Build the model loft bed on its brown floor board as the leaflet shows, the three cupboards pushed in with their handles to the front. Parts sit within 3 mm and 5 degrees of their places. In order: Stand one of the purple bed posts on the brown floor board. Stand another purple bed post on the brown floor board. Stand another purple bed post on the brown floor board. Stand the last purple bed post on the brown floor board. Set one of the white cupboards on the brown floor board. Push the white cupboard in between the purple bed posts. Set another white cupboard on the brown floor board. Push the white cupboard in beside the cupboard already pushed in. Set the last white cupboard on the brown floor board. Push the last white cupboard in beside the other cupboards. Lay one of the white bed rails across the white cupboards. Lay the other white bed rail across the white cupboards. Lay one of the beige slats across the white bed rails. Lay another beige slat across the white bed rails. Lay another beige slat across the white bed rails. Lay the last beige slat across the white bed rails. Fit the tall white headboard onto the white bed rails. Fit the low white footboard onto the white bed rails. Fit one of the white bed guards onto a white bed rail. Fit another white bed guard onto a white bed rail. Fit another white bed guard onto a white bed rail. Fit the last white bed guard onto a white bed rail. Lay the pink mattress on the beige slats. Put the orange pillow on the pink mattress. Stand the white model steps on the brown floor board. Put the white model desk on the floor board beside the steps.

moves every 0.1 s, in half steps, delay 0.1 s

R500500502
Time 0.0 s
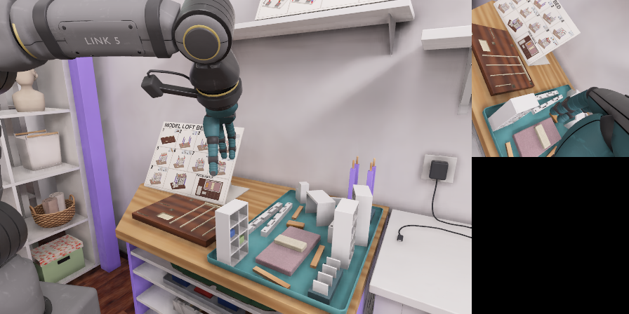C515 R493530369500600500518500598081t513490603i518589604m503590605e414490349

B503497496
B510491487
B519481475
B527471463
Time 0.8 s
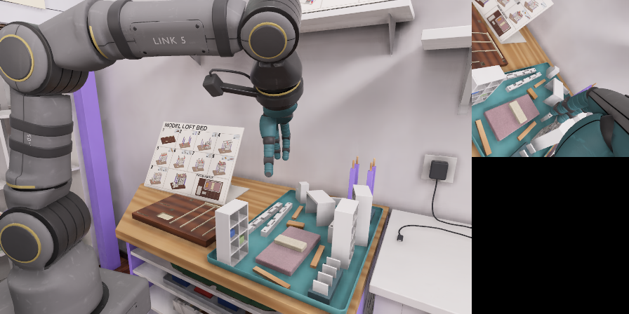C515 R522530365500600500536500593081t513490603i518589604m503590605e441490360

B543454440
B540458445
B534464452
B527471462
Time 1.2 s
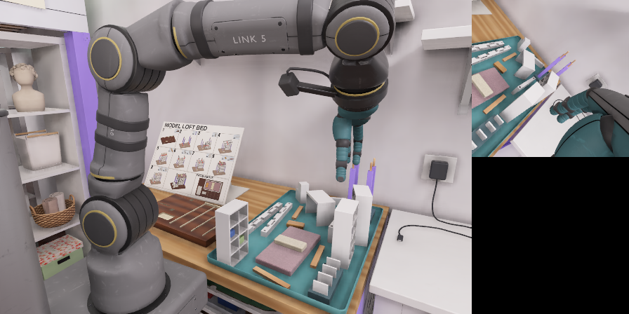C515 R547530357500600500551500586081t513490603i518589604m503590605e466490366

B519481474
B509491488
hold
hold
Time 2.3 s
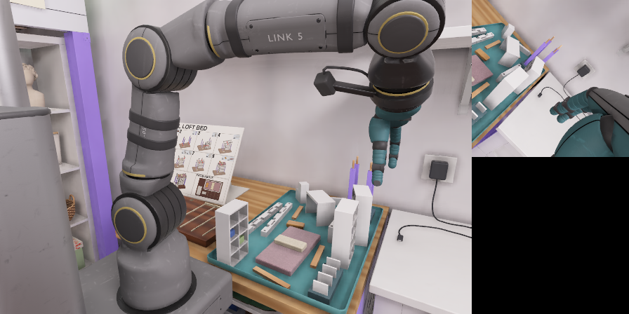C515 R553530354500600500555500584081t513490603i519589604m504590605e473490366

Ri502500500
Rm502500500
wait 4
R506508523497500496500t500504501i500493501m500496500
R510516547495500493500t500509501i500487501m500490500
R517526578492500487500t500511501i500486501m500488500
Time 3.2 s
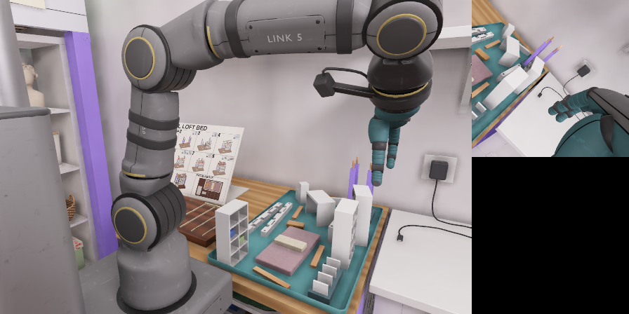C515 R554531356502600499555500584077t513494604i520582605m505585605e471489367

R520534598489500484500t500513500i500489500m500488500
R525540614487500482500t500511500i500489500m500488500
R525542619487500480500t500511500i500489500m500488500
R526542621487500480500t500513500i500489500m500488500
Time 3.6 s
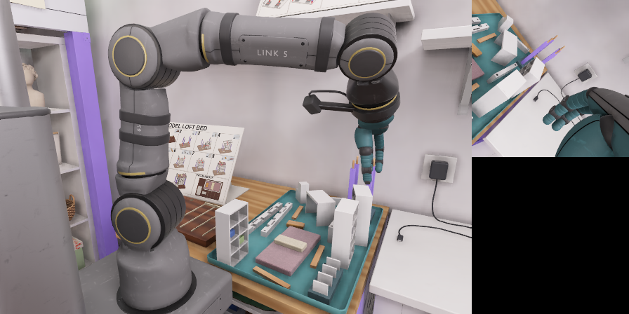C515 R558537374511599492555500584048t513508605i520567606m505570605e465488371

R524544622486500478500t500511500i500495500m500488500
R524544624486500478500t500509500i500494500m500495500
R526544623486500478500t500503500m500495500
R526544623487500480500t500499500i500498500m500499500
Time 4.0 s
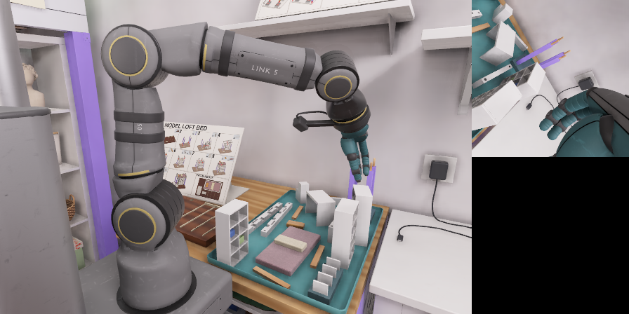C515 R562545394523596484555501584028t513519605i520559606m505560605e462488373

R528546623489500480500t500506499i500496499m500495499
R526544623488500478500t500502500i500500499m500499500
R526546623486500478500t500505499i500498499m500498499
R526544623486500478500t500499500i500501500m500501500
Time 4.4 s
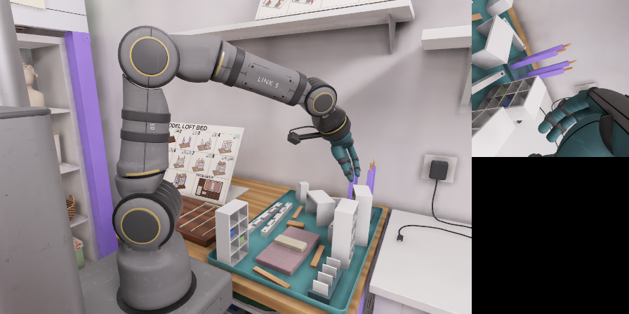C515 R567551412533592477555501583023t513521604i520557605m505557605e466488375

R526544625488498478500
R526544625488498478500
R527544627488498478500
R528546625488500478500
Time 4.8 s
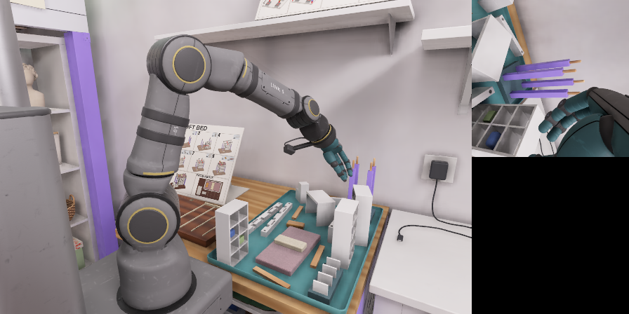C515 R572560435545584470555501584024t513521604i520557605m505558605e480492381

R530546623488500478500
R530546621488500478500e557552588
R529544619486500478500e553562591
R531546617486502478500e549572591
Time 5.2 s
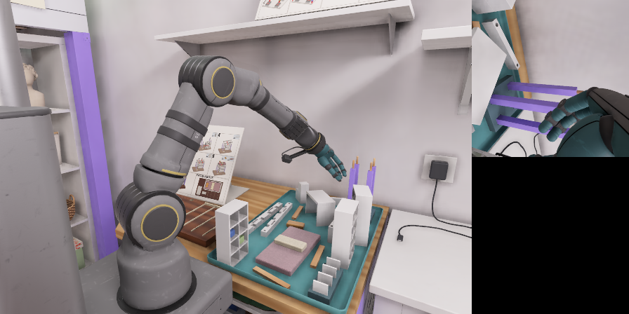C515 R576567456554576464555501584024t513521604i520557605m505558605e490500396

R533548604488502478500e541580589
R538550571491500483500
R540546532494500489500
R531532505
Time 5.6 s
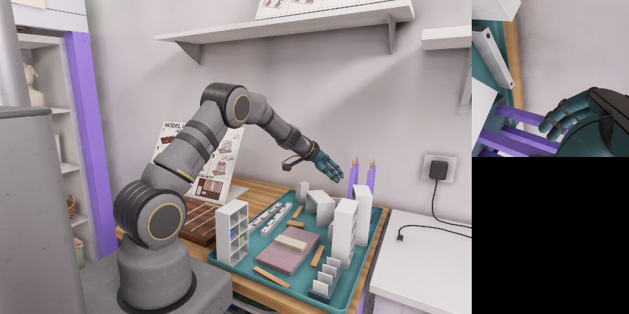C515 R582575470561568459555501584024t513521604i520557605m505558605e496512408

R518516497
hold
hold
hold
hold
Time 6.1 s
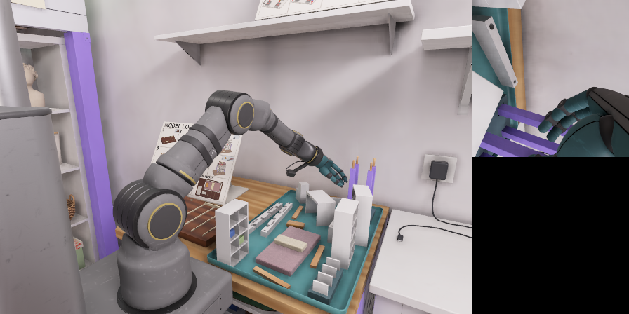C515 R584578469562567459555500583024t513521604i520557605m505558605e497514409

hold
R504498497
hold
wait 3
R511512492
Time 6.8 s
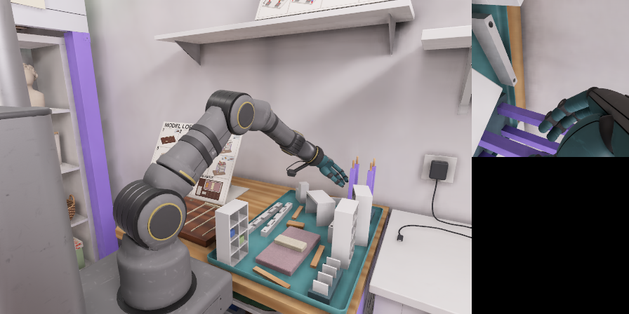C515 R584577469562567459555500583024t513521604i520557605m505558605e497514409

R522524484
R531532479
R531532479
R522522486
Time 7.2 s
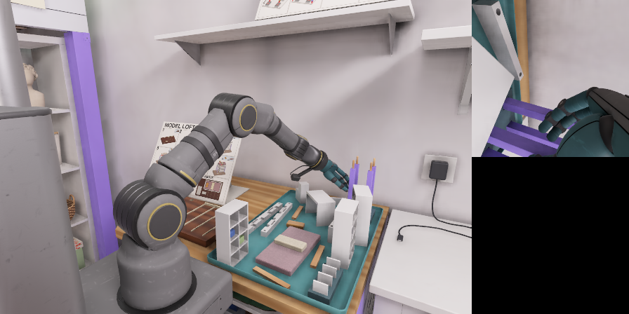C515 R588581467562567459555500583024t513521604i520557605m505558605e499515409

R511510492
hold
Rt500502500i500499500m500498500
R500500500t500504500i500496500m500496500
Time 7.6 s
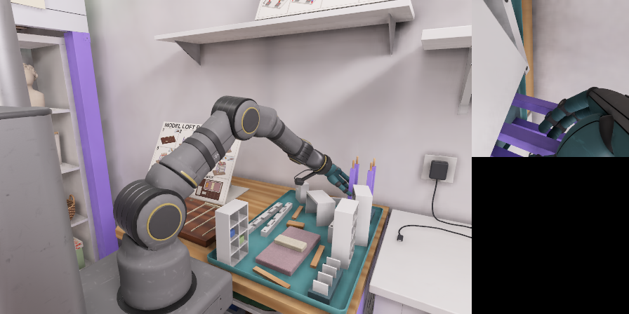C515 R590583465562567459555500583024t513521604i520557605m505558605e500517409

Rt500504500m500496500
Rt500504500i500496500m500496500
Rt500504500i500496500m500496500
Ri500496500m500496500
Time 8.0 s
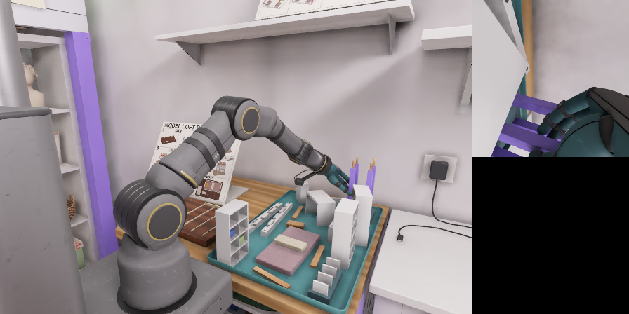C515 R590583466562567459555500583014t513526604i520552605m505552605e500517409

Rt500504500i500496500m500496500
Rt499500500i500501500m499500500
Rt500501500i500501500m500501500
hold
Rt500502500i500499500m500499500
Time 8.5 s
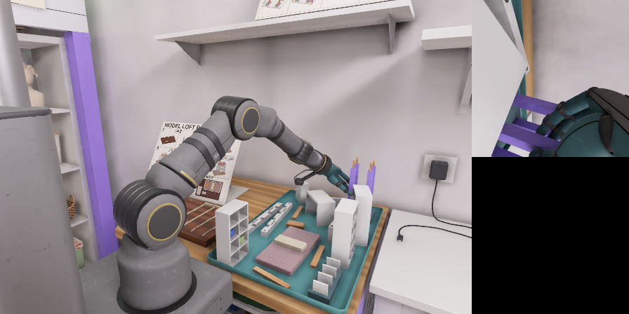C515 R590583466562567459555500583013t513526605i520552605m505552605e500517409

hold
hold
Rm500498499
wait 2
R500498500m500499500
R500496500
R500494500
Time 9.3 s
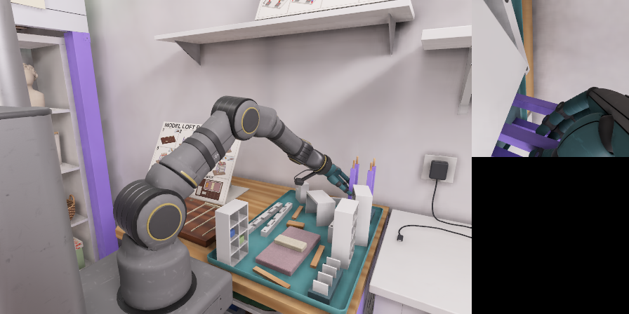C515 R590583466562567459555500583012t513526605i520551605m505551605e500517409

R502490500
R502484500
R500480500
R500478500
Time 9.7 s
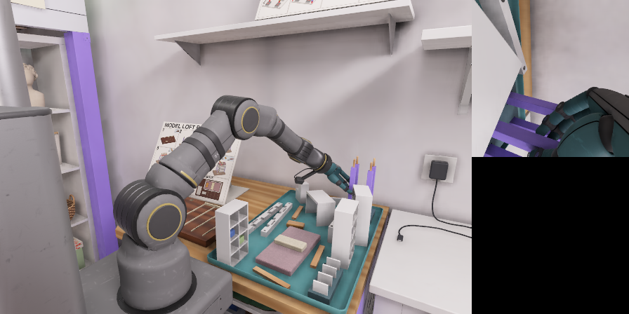C515 R590582466562567459555500583012t513526605i520551605m505551606e500516409

R500476500
R500476500
R500480498
hold
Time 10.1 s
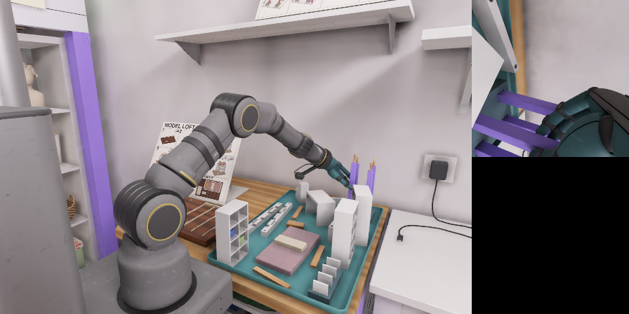C515 R590578466562567459555500583012t513526605i520551605m505551606e499515408

hold
hold
R487474504
R471448507
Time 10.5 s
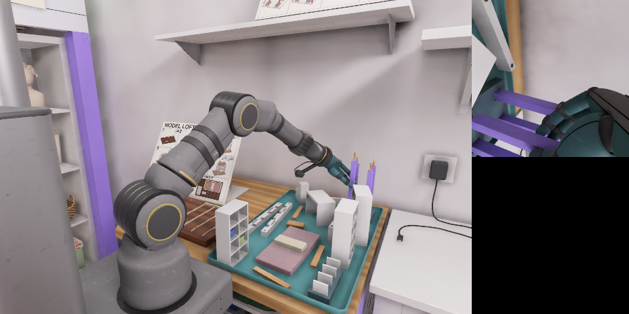C515 R589576466562567459555500583012t513526605i520551605m505551606e499514407

R447420513
R428410516
R408414521
R393428526500502500500
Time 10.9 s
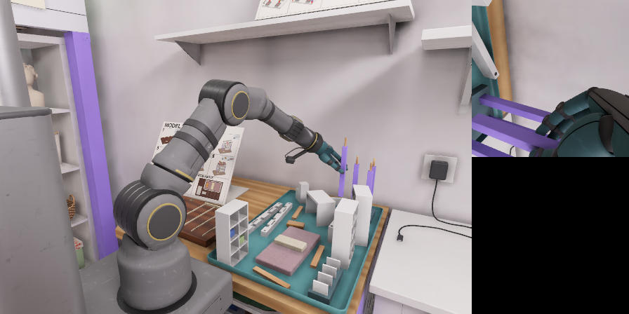C515 R579562468562567459555500584012t513526605i520551605m505551606e492506404

R381452527
R373474531
R369490531498502500500
R367498532
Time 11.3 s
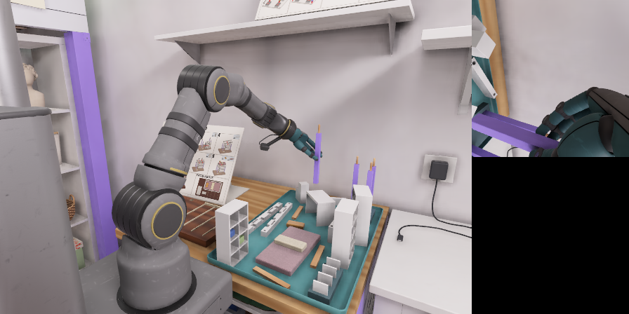C515 R558556473562567459555500583012t513526605i520551605m505551606e482500402

R365500532
R365500530498502500500
R367500530500504500500e471496509
R367504530
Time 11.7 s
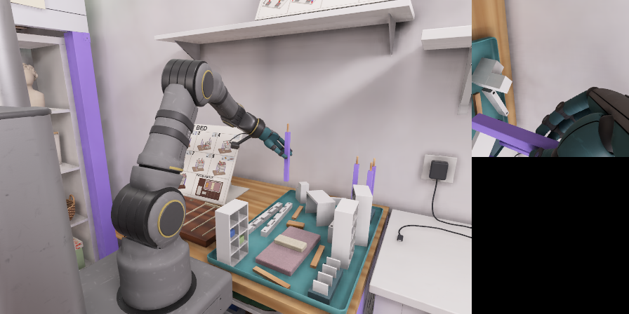C515 R534556478562566458556500583012t513526605i520551605m505551606e475498403

R369508531
R369514531
R369520531498502502500
R371524529
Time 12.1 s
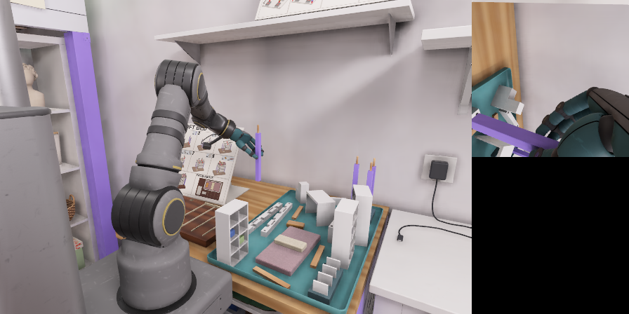C515 R512558484561567457557500582012t513526605i520551605m505551606e471499407

R371528529
R371530529
R373530529
R373532531
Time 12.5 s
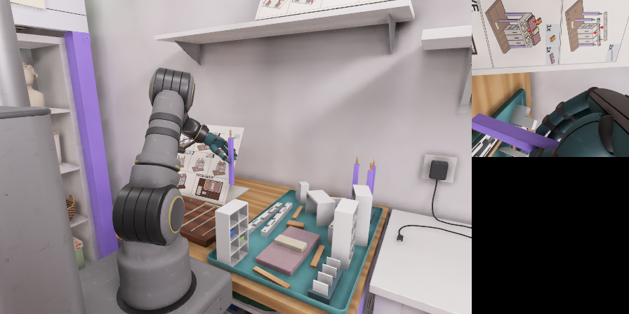C515 R490563489561567457558501582012t513526605i520551605m505551606e465504414

R373532531
R375534528500502500500
R383536527
R396542523
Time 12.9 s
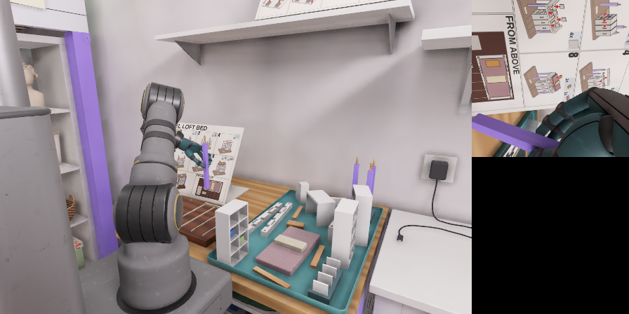C515 R468569494560567456558501581012t513526605i520551605m505551606e456513423

R428546516
R461548508
R486534502
R498518500
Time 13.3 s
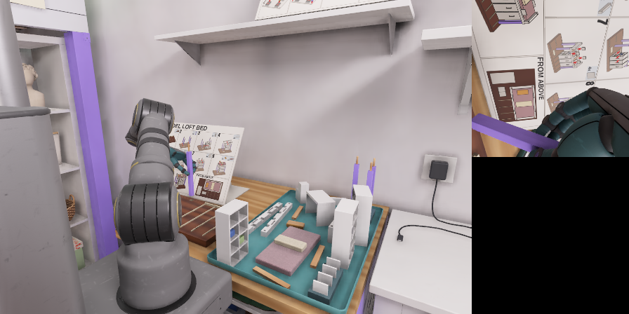C515 R458577496560566456558501581012t513526605i520551605m505551606e450520427

hold
hold
hold
R502504500e507504505
R504508499
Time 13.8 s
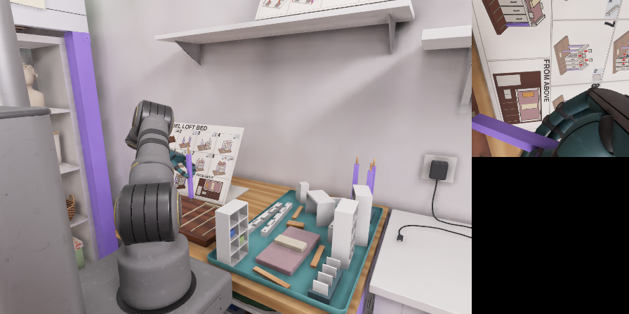C515 R458577496560567456558501581012t513526605i520551605m505551606e451520428

R504510499
R504508499
R502508498
R502510498
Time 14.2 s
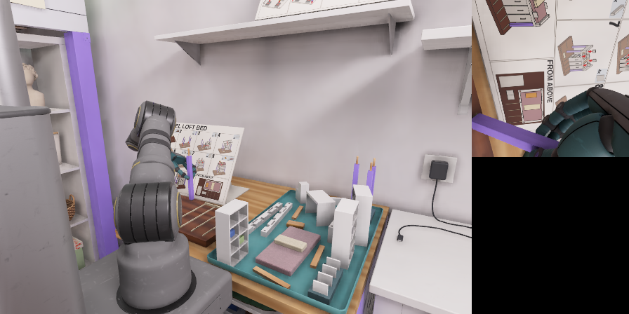C515 R458579496560567456558501581012t513526605i520551605m505551606e451521428

hold
hold
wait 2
R502504500
R502510500
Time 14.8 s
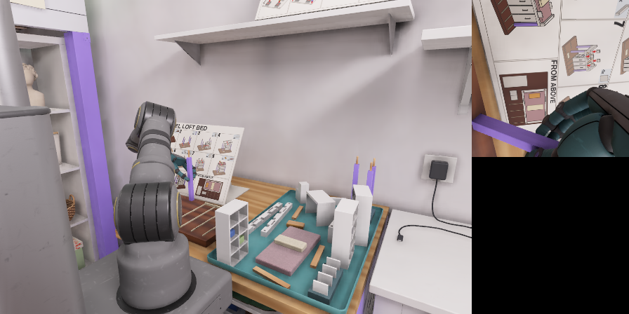C515 R458580496560567456558501581012t513526605i520551605m505551606e451521428

R502514500
R502514500
R502510500t500501500m500499500
Rt500499500i500501500m500501500
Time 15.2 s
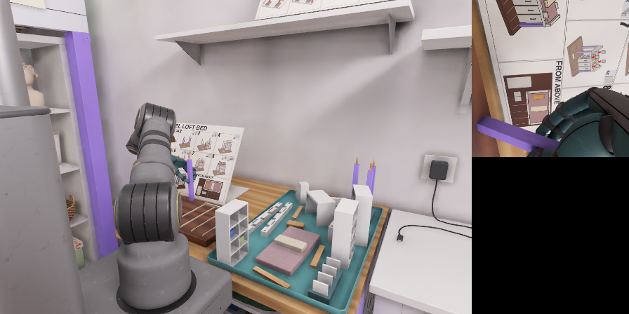C515 R458583496560567456558501581012t513526605i520551605m505551606e451522429

Rt500498500i500502500m500502500
Rt500498500i500503500m500503500
Rt500497500i500503500m500503500
Rt500495500i500505500m500505500
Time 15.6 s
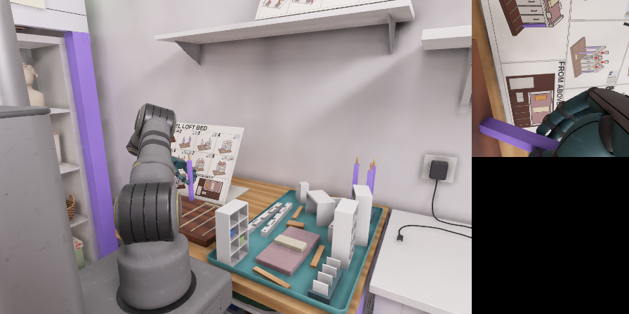C515 R458583496560567456558501581016t512524605i520553605m505553606e451522429

hold
Rt500498500
hold
hold
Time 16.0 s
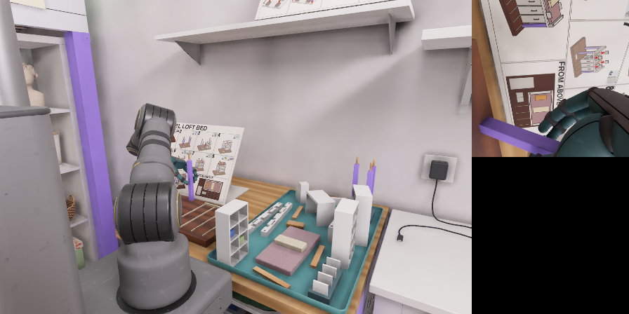C515 R458583496560567456558501581025t512520605i520558605m505558606e451522429

hold
R487482508t500500499
R478464516
R484434511500498500500
R504410497
R525390480
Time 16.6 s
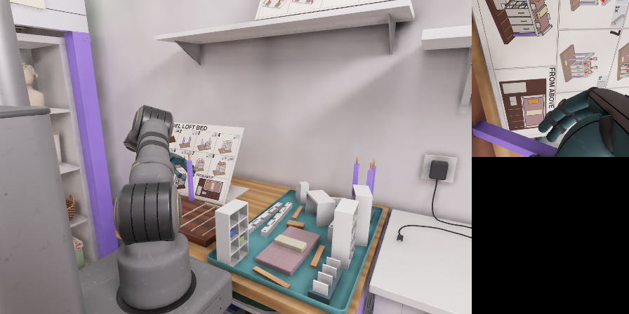C515 R456576498560567456558501581025t512521604i520558605m505558606e450521428

R541384467
R554384459
R565390453
R579402451
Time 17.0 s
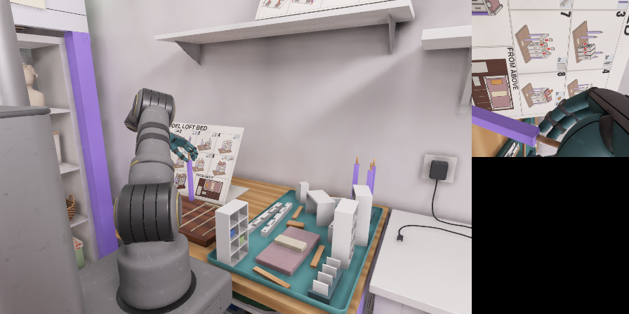C515 R462557493561567457557501582025t512521604i520558605m505558606e455508419

R591416449
R605436449
R615454447
R623472448500500500500
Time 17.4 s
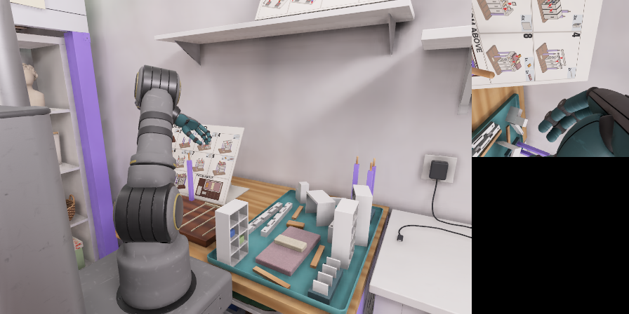C515 R475544485561567457557501582025t512521604i520558605m505558606e460500410

R625486449
R628494451500498500500
R628498455
R629498459
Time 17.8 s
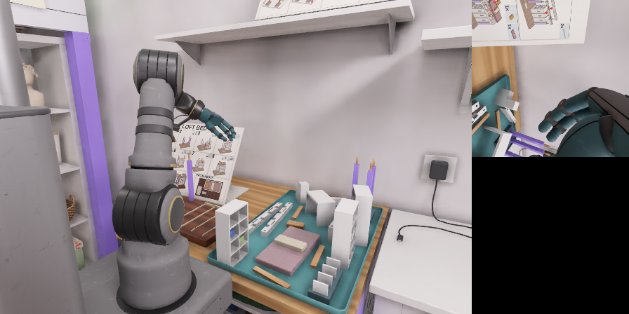C515 R496541477561567457557501582025t512520604i520558605m505558606e464493397

R630500463
R632500466
R633500468
R635498472
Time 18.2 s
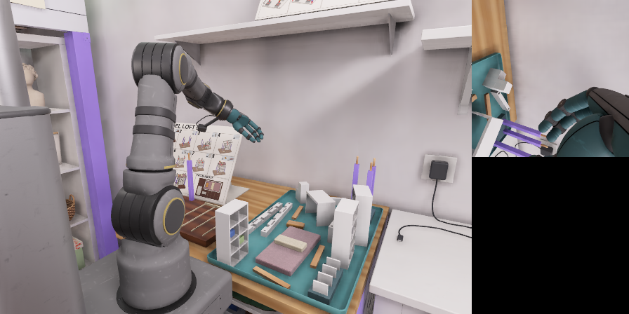C515 R521541469561567457557501582025t512520604i520558605m505558606e467491391

R634500476
R635502480502498500500
R635506482
R635512484e552518518
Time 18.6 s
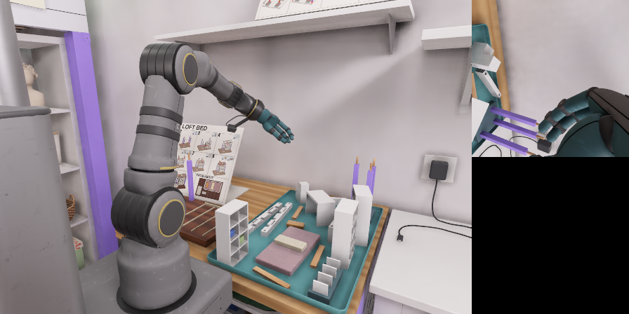C515 R544541466561567458557501582025t512520604i520558605m505558606e473492392

R634522486500498498500
R630536491
R625550494
R617564499
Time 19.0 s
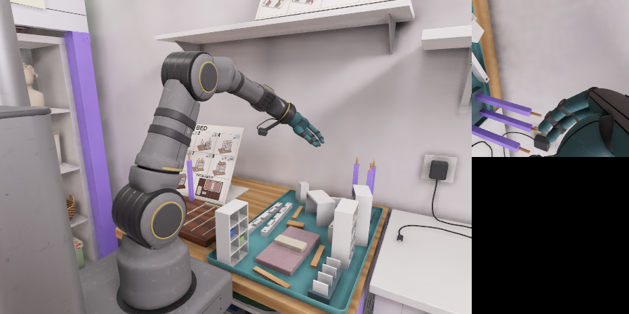C515 R564544464561567458556501583025t512520604i520558605m505558606e480496396

R610576502
R602582506502498500500
R594584503
R578574493
